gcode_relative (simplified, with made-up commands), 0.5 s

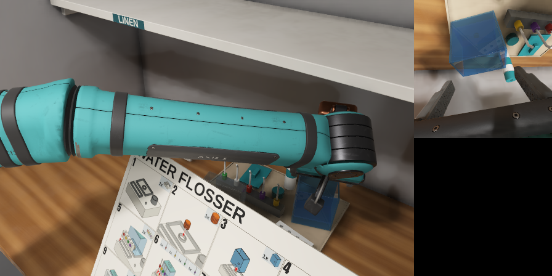R 669 -418 992, 59 23 -78, -36 93 0, 101. Camera 92 -566 1456, 65 51 -56, 62 -79 0

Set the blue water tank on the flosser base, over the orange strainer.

G91 G1 X-1.0 Y2.0 Z-33.0
